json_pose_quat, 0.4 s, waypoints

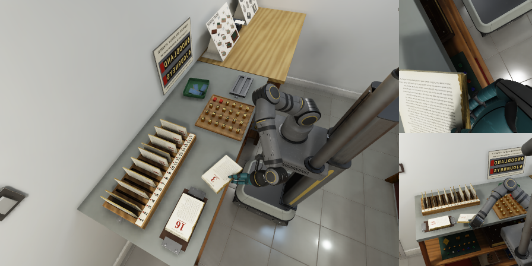R 275 391 79, 94 20 -26, -23 -16 -96, 9, tips 12 30 104, 17 52 104, 3 51 105. Base. Camera 234 746 887, 28 -52 -81, -90 -42 -4
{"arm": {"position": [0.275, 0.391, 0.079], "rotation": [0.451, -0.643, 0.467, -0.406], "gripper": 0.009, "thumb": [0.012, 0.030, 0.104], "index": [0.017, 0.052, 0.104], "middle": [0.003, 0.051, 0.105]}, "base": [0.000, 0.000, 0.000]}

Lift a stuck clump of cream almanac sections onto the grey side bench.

{"arm": {"position": [0.259, 0.411, 0.034], "rotation": [0.451, -0.583, 0.493, -0.463], "gripper": 0.000, "thumb": [0.012, 0.049, 0.095], "index": [0.017, 0.042, 0.101], "middle": [0.004, 0.043, 0.102]}}
